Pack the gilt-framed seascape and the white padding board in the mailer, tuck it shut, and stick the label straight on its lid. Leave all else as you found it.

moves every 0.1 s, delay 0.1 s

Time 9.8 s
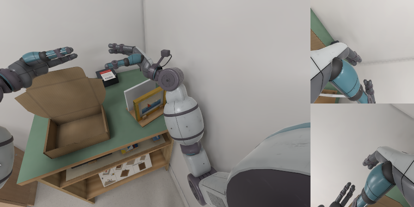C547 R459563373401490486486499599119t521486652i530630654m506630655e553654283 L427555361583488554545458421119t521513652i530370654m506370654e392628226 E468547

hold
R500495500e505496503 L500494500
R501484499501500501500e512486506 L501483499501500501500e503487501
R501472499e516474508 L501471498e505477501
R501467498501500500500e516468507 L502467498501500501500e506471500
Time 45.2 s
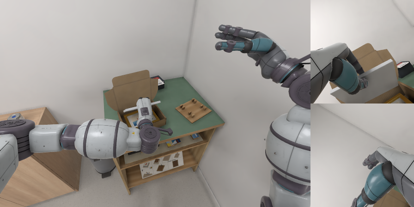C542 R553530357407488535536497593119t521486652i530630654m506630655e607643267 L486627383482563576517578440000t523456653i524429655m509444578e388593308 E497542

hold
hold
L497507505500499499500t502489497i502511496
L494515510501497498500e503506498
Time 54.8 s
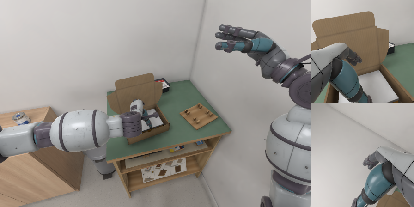C542 R551532359406491533534495594119t521487652i530630654m506630654e608643268 L487639379527587541536530412119t521512652i530373655m506370655e373588298 E497542

R471527539502489486500t500508501i500492501m500492500 L479494496511510511500t500488501i500507500m500508500
R470527540501489486500t500510501i500491500m500490500 L478494496512510511500t500488500i500507499m500510500e478487483
R471525540501489486500t500510500i500495499m500489500 L478494497512510511500t500489500m500511500
R471524539501489486500t500511500i500497498m500489500e504480531 L480494497512511511500t500494500i500505499m500512500
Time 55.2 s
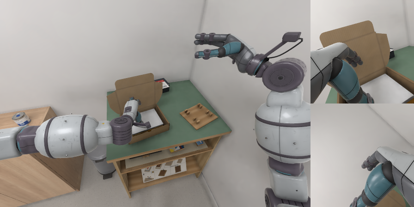C542 R540542372402507519518489598103t522496653i530618657m506621654e612638273 L479637378521583551520548414097t521499653i530383655m506379654e366585293 E497542

R471525539501490485500t500511500i500496499m500489500e500480534 L480496496511511511500t500494500i500507499m500511500
R469525540501490485500t500511500i500493499m500489500 L479495496511510511500t500495500i500504500m500505500
R469524540502490485500t500511500i500490500m500488500 L478494497512510511500t500496500i500505500m500505500
R469525539502490485500t500511500i500489500m500488500 L478495497512510511500t500499500i500502500m500501500
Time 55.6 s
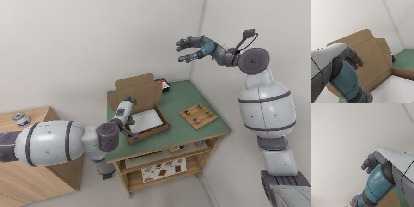C542 R526554390405530502497484599076t522511653i530610654m506605654e612627290 L469633377515576563495564424080t521491653i529390655m506391654e355579282 E497542

R470528537501491486500t500510500i500489500m500488500 L479496497511510511500t500494500i500506500m500503500e482488478
R470529536501491486500t500510500i500489500m500489500 L479496497511510511500t500499500i500501500m500501500e483487478
R470531535501491485500t500508500i500489500m500489500 L479496498511511511500t500497500i500502500e483488478
R470532534501491485500t500508500i500489500m500495500 L479497498511511511500t500502500m500501500e484490477
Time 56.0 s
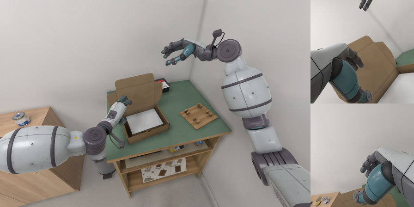C542 R515565403412546491482485597053t522521653i530598655m506592655e607620301 L462632376513568572476572435075t521488653i529393655m506393654e350575276 E497542

R471535532501492485500t500508500i500490500m500495500 L479498498511510511500t500502500e486491478
R472534531502492486500t500505499i500496499m500497499 L479496499511510511500
R473538529502491486500t500499500i500499500m500499500 L480497499511511511500
R474538526501492486500t499500500i500498500m500499500 L480499499511511511500
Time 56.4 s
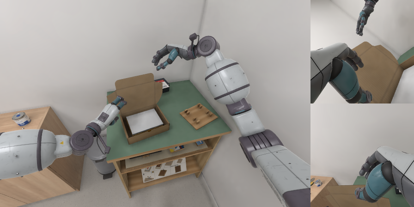C542 R503580415424563481466488593037t522530653i530587654m506586654e599612313 L453630376514558580455576453076t521490653i529394654m506393654e344571267 E497542

R484523516501496491500t500504500i500497500m500499500 L480498500511510511500
R494508506501499496500t501517497i500490498m500495499 L480499500510510512500
Rt500501500i500499500m500499500 L482499499510511512500
L483499500511510512500
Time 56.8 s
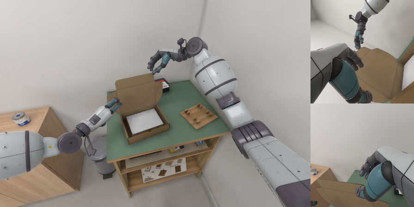C542 R498589421433570476459492591025t522537652i530582653m506584654e592607319 L445629375517548586436572473076t521490653i529394654m506394654e341569259 E497542

L483501501510510512500
L483502502510510512500
Ri500501500m500501500 L482501503510510512500
L483501502510511512500
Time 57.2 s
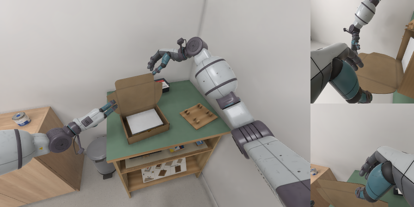C542 R498589421433571477460491591034t521530653i530585654m506585654e592607319 L437629376523537590420560496076t521490653i529394654m506394654e338565255 E497542

R500500500 L484501502510511513500
L486502501509510512500
L491501501506506507500
hold
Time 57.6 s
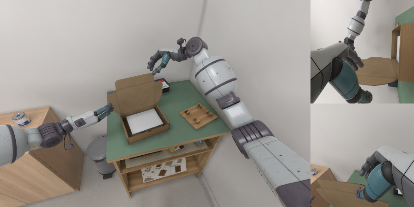C542 R498589421433570477460491591035t521530653i530586654m506586654e592607320 L432630376530530591413547513076t521490653i529394654m506394654e338562255 E497542

hold
hold
hold
hold
R489511496t500504500i500497500m500497500
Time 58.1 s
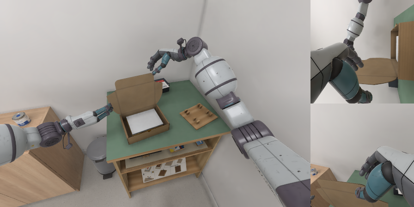C542 R498589421433570477460491591035t521530653i530586654m506586654e592607320 L431629377530529591412546514076t521490653i529394654m506394654e338561255 E497542

R479521493t500505500i500496500m500495500
R475525491t500505500i500496500
R480518493t500504500i500496500m500495500
R489509496501500500500t500504500i500496500m500495500
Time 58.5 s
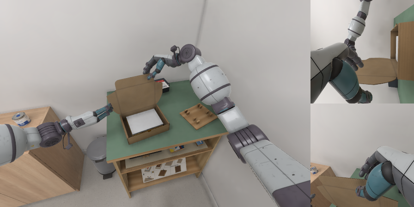C542 R490596418433570477460492591026t521535653i530582654m506581654e589611318 L431630376530529591412546514076t521490653i529394654m506394654e338561255 E497542

Rt500504500i500496500
R501501500t500504500i500496500m500495500
Rt500504500i500496500m500495500
Rt500504500i500495500m500495500
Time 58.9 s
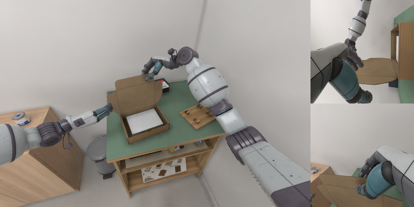C542 R489598418433571477460491591016t521539653i529577654m506575654e588613317 L431629377530529591412546514076t521490653i529394654m506394654e337561255 E497542

Rt500504500i500495500m500495500
Rt500504500i500495500m500495500
Rt500504500i500495500m500495500
Rt500504500i500495500m500495500
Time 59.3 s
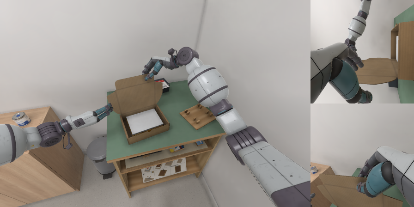C542 R489598417433571477460491591006t522544653i529571655m506569654e588613317 L431630377530529591413546514076t521490653i529394654m506394654e338561255 E497542

Rt500504500i500495500m500496500
Rt500505500i500495500
Rt501510496i500494497m500497498
Rt502521491i500487494m500494496
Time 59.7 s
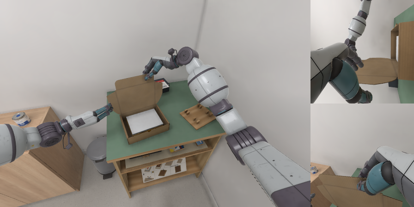C542 R489598418433571477460491591000t522546654i530567655m506566655e588613317 L431629377530529591412546514076t521490653i529394654m506394654e338561255 E497542

Rt503530487i499482491m501491495
R500500499501500501500t503528488
R502500496507499503500i499482492
R504500491513499506500 L500500500
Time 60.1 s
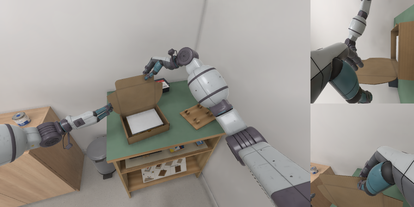C542 R489598417432570478460489591000t522549652i528567654m507565654e588613317 L431629377530529591413546514076t521490653i529394654m506394654e338561255 E497542

R505500488516500507500i501481492
R505501488517500508500
R504502489517500508500
R504503489517500508500
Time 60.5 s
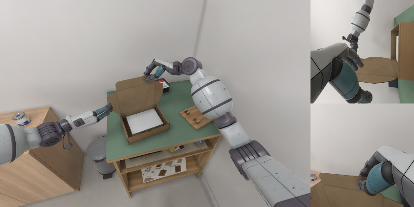C542 R490598414426567494462465585000t522549652i529568655m507564654e591622308 L431629377530529591412546514076t521490653i529394654m506394654e337561255 E497542

R504503490517499508500
R503504490517499508500
R502505491517500508500
R502506492516500508500t501526489i500478490
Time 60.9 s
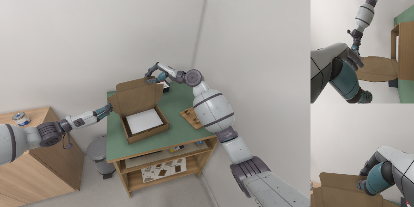C542 R492599410419558509467442574000t523549652i529569655m507564653e591632297 L431629377530529591412546514076t521490653i529394654m506394654e338561255 E497542

R502507493517499508500
R502508494517499508500
R501509495517499508500
R500509495517499508500
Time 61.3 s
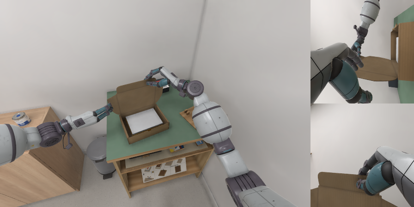C542 R493600408413545521474423558000t526550652i532570656m507563653e586641288 L431630377530529591412546514076t521490653i529394654m506394654e338561256 E497542

R499511497517499508500e470517485
R498512499517500507500e474512490 Le500497502
R498513501517500507500t497524490i496475489m500494497e476508494
R497513502517499507500e475505497
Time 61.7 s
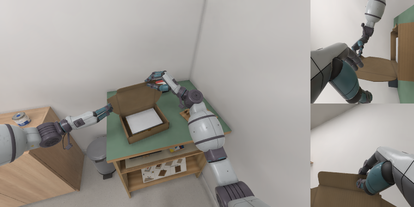C542 R494602407409529531483409538000t526551652i533571656m507564654e576648281 L431629377530529591412546514076t521490653i529394654m506394654e338561256 E497542

R496514503517499507500e476503501
R496512504518499507500t494526488i490479490e477500506
R496511506518500507500e473497511
R495512509517500507500e469493515
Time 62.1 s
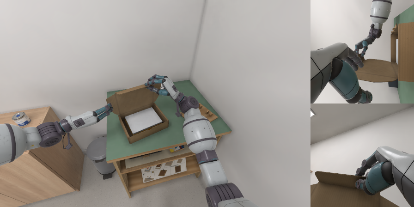C542 R493606407407511535494401514000t527549653i536567655m507565654e566649280 L431629376530529591412546514076t521490653i529394654m506394654e338560256 E497542

R496515512517500507500e470489521
R495517515517499507500t497524489i495478490m500490495
R494519518517500507500
R493517519515500506500
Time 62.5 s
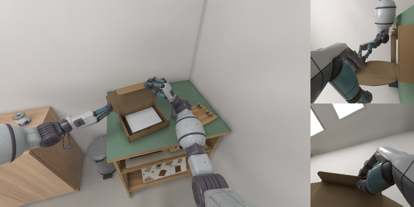C542 R491610412407491535505401489000t522551652i527568654m506567655e554645288 L431630377530529591412546514076t521490653i529394654m506394654e338560256 E497542

R496512513509500503500t501523490i504479491m501487494
R500507506
hold
hold
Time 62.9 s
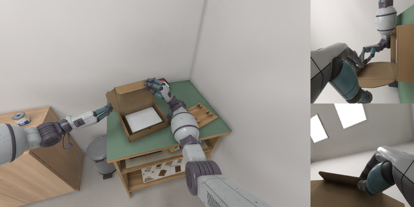C542 R489613415408482534510403477000t521550652i525567654m505568655e548638298 L431630377530529591413546514076t521490653i529394654m506394654e338560256 E497542

R502501501t500518493i504483493m501490495
R501498502t500506498i502495498m500496498
R502496501t500499500i499500500m500501500
R504494500i498501500
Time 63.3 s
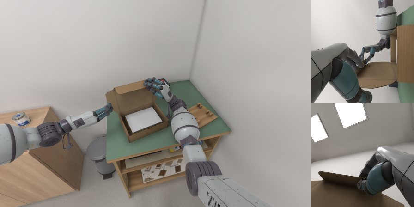C542 R489612415408483534510403478000t522549652i527568654m505568655e548638298 L431629376530529591413546514076t521490653i529394654m506394654e338560256 E497542

R508491498t499499500i499500500m500502500
R513489496t499499500i499499499
R518489493t499497500i499501499m500503500
R522492492t500492500i500505499m500508500e515506492
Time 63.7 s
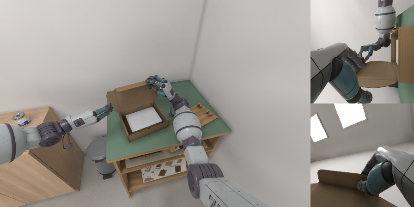C542 R493608414407484534509403478003t521548653i524571655m505570655e550640296 L431629377530529591413546514076t521490653i529394654m506394654e338560256 E497542

R527496492502499499500t500487500i503510499m500510500e519505494
R529500492504499498500t500484500i504513499m500511499e521502498
R528506496507499494500t500487501i504516499m500511500
R524506501511499490500t500489501i505516499m500511500
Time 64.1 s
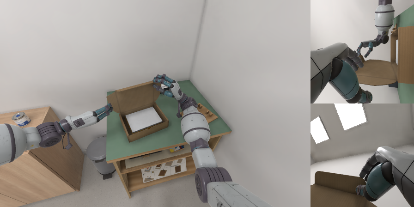C542 R504607410407485533507403475028t521533653i527583654m505581655e557642293 L431629376530529591412546514076t521490653i529394654m506394654e338560256 E497542

R521508505513498487500t500490501i502510501m500511500
R519512507513498486500t500489500i501507501m500511499
R516513509513498486500t500489500i499506502m500511500
R513513510513498486500t500488500i500508501m500511500
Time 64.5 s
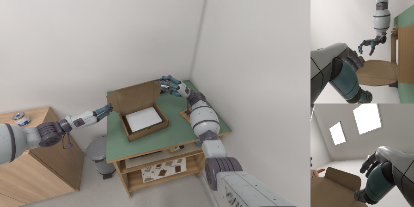C542 R513611412405496530491410457054t521521654i530596654m505594654e567635301 L431629376530529591412546514076t521490653i529394654m506394654e338560256 E497542

R509514512513499485500t500490500i500509500m501510500
R506516513513499485500e520471524
R504516513513499485500e521470523
R503516513513499485500m500501500e516472521 L501500501
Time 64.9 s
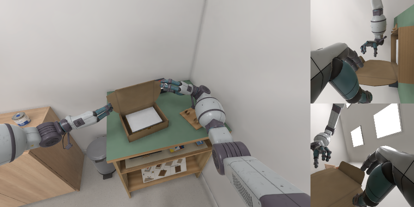C542 R516618417405509529475424441075t521510654i530606655m506606654e574625311 L431629376530529591412546514076t521490653i529394654m506394654e338560256 E497542

R500516512513499485500e508476518 L505500505500498501500
R498515512513500485500e505479515 L510499511499496501500
R497513512513500485500e503481512 L513498514499495501500
R497512511512500486500e503485510 L513498512500496501500
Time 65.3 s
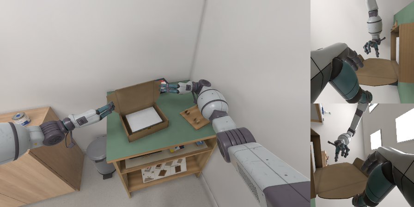C542 R516625423408523532460446426076t521509653i530606654m506606654e579612320 L435629381526530592411545510076t521490653i529394654m506394654e339562259 E497542

R498509506507500490500 L507500507
L503500502500499500500
L500499500
hold
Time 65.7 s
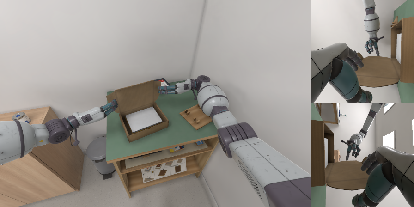C542 R515627425410529534456455422076t521509653i530606654m506606654e579610321 L436629382523530592411545508076t521490653i529394654m506394654e339563260 E497542

hold
hold
hold
L500501501
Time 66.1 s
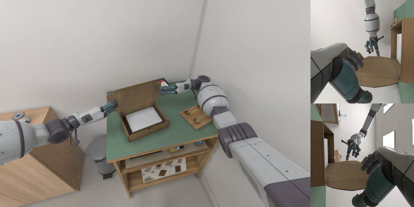C542 R515627425410529534456455422076t521509653i530606654m506606654e579610321 L436628382523530592411545508076t521490653i529394654m506394654e339563260 E497542

hold
L500500500
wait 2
R487500504500501501500 L505501515500501500500
R474500506500503501500 L511501528500501499500
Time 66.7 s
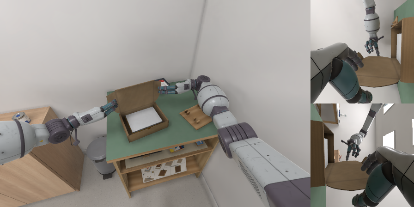C542 R515627425410529534456455422076t521509653i530606654m506606654e579610321 L436629383523530592411545508076t521490653i529394654m506394654e340563260 E497542

R469501502499503500500 L518501528
R475501494498503500500 L520501518499498499500
R486498492497505500500 L516498507497495497500
R495496493495507500500 L508496499496493496500
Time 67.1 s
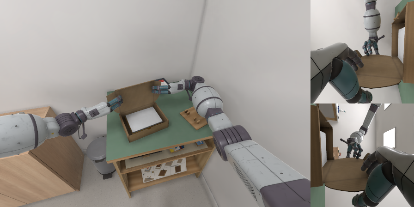C542 R505628425412529537453453425076t521509653i530606654m506606654e575614318 L443629392524530592412546508076t521490653i529394654m506394654e344566268 E497542

R500496496494508500500 L503496497496492496500
R499498497493508499500 L502498498495492495500
R498500495491510499500t501501500 L504499498494489493500
R498500492489513499500 L506500496492486492500e501511496
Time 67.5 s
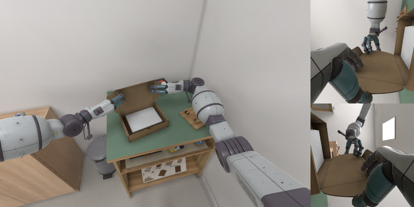C542 R503627424416534543445448435077t520509653i530606654m506606654e578622313 L445628393517535592414552496077t521491653i529394654m506393654e344570268 E497542

R498501488488515499500t502502500 L510501493491485491500e503508501
R497501486488515500500t503501500i500499500e517524467 L512501494491485491500t503498501m500501501e505506508
R494503487488514500500t503505500i500496500m500498500e515521470 L514503497491485491500
R490505487488513499500t503508500i500494500m500498500 L516505499492486492500t504497501
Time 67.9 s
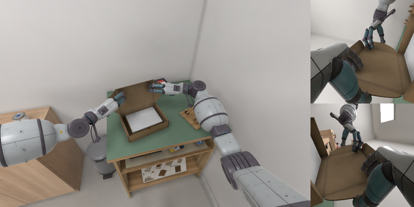C542 R503627421427544552433440456078t519508653i530606654m506606654e584632301 L447628391503544590424560473077t519492653i529394654m506394654e345574268 E497542

R487504488491511499500t503502500i500501500m500501500 L518504503493488494500
R484502488493509500500 L519503505495491495500t505497500m499500500
R481502488 L520502507497495497500m499499500
R481502489t505501501 L519501508t505497500
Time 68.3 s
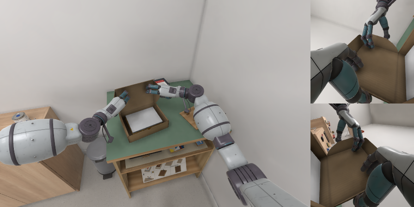C542 R499628416437553557426437476076t518509653i530605654m506606654e588637292 L454630391494553584436563456077t519491653i529394654m506395655e350576275 E497542

R487501494 L513500506t506497500e509501513
Rt506503501 Lm500498500
Lt505496500
R498502499t505504500
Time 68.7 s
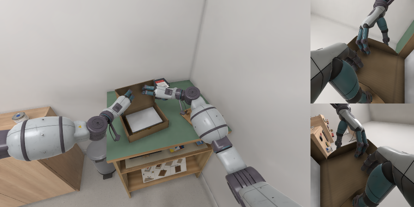C542 R494628413437553557426437478079t520507653i530606654m506607654e587639290 L459630393493554584437562454077t522492653i529394654m505394655e353577279 E497542

Rt505505500 Lt504495500
hold
R502501496498500500500t502501500i500497500m500498500 L501500496499500498500t501498500i500503500m500502500
R514503485493500500500t500500501i500494500m500494500 L502500480495500494500t499499500i500506500m500506500
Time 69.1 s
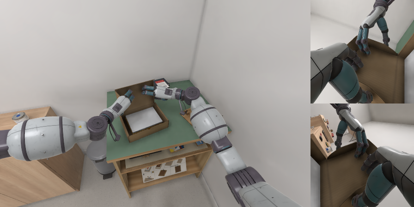C542 R494628413437553557426437478078t522508653i530606654m506607654e587639290 L459630393493554584437562454076t523491653i529394654m505393655e353577279 E497542

R527503477487500500500t499500500i500490500m500491500 L501499464492500490500i500509500m500510500
R536499476483499500500i500489500m500489500 L496497457489500487500i500511500m500511500e482491474
R539494483482499499500t500499500i500490500m500489500 L490494460488500486500i500510500m500511500e480485470
R538493493481499499500t500506500i500498500m500499500 L483493467488500486500t500489500i500504500m500501500e479482467
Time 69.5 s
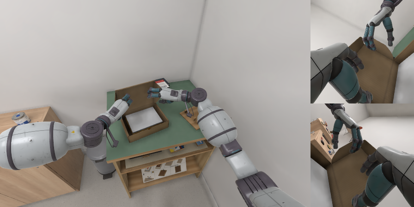C542 R504629405438562548426434488069t522508653i530597654m506598654e597639285 L459630381500563577445565447067t522490653i529403654m505402655e348576272 E497542

R535492503481499499500t500501500i500500501m499500500 L476493474488500486500t500499500m500501500
R533493510480499499500t500504500i500498500m500498500 L471493481487500485500t500497500i500502500m500502500
R531490516481500499500t500505500m500495500 L468490486487500485500t500497500
R529490522481500498500t500509500 L466489491487500486500t500492500
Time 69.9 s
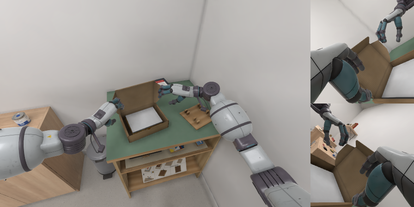C542 R519626404438573529425434505063t522511653i530593655m506594654e607631288 L451627368514574565458564436059t522486653i529407654m505407655e340568257 E497542

R523491527481500498500t500511500 L465490498488500486500t500494500
R512490533481500498500t500507500 L467491511488500486500t500494500
R500492535481500498500t500512499i500492499m500496499e484466542 L471493522487500486500t500495500
R490493536482500498500t500501500i500499500m499500500e477465543 L478493531487500486500
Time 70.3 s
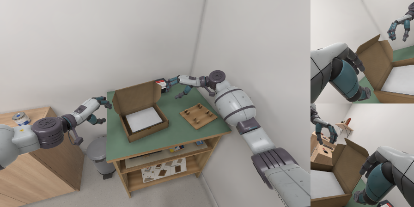C542 R528622414439579507424439522049t522521653i530590655m506590654e607619303 L438623367530580552471559424049t522479653i529410654m506409655e334560245 E497542

R482494534482500498500t500503500i500501500m500501500 L485493535488500486500t500492499i500506499m500503499
R474494529482500498500 L493493538488500486500t499500500i501500500m501500500
R468493524482500498500 L500492540488500486500t499500500m500499500
R463491519482500498500 L508490541488500486500m500499501
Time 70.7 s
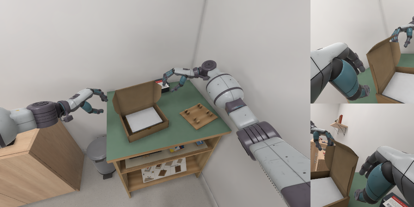C542 R521620426441579485422449537044t522525653i530589654m506590654e594605320 L432621380547581537483549415040t522473653i530413654m506411654e336556252 E497542

R464493513485501498500 L512492536490500489500
R477496507492501498500 L509495522494499494500
hold
hold
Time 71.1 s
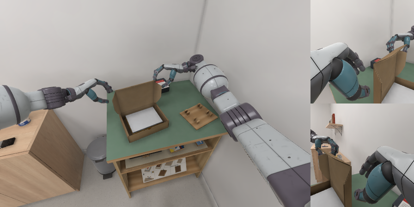C542 R508617431442575468421460547044t522526653i530590654m506591654e580594330 L436618394560576525490539408044t521475653i530410654m506410655e342548267 E497542

hold
R500499499500500500500
hold
L499503501
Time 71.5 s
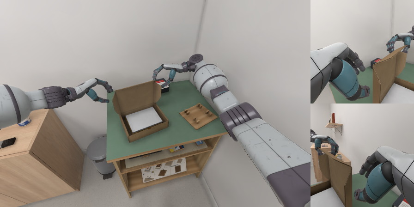C542 R508617431443576469421460547044t522526653i530590654m506591654e580595331 L436617394559576526490539408044t521475653i530410654m506410655e341548268 E497542

hold
L500501499
hold
hold
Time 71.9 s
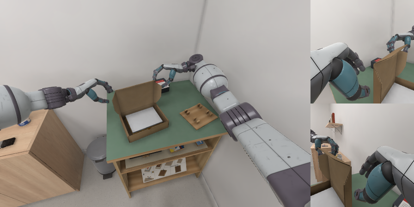C542 R508617431443575468421460547044t522526653i530590654m506591654e580595330 L436618394559576526490539408044t521475653i530410654m506410655e341548268 E497542

R493502490 L513502499
R486502480500500499500 L526504498500501500500
R484503479 L528503499e506510512
R486500485 L521500502e505506510
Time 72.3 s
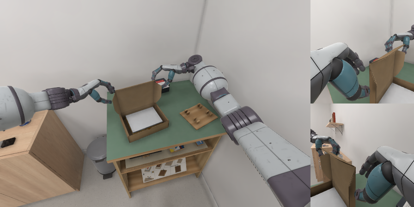C542 R505618427443576468421461547044t522526653i530590654m506591654e583599327 L441619393559576525490538408044t521475653i530410654m506410655e342551269 E497542

R489501485e509511490 L519501499t501499500e504507507
R492504482 L518504495e503510504
R497506480 L517505490e501512500
R500508478 L517507486t502499500e500514497
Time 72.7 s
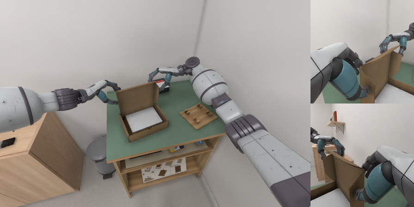C542 R501618420444577469421461547045t521525653i530590654m506591654e587604323 L449619392559577525489538408045t520475653i530410654m506410655e344553273 E497542

R506513475t501501500 L517512480e499520493
R510518472 L516518476e498524489
R512523472 L515524474t503498500e498528488
R511526475t502501500 L513527475t503498501e499529488
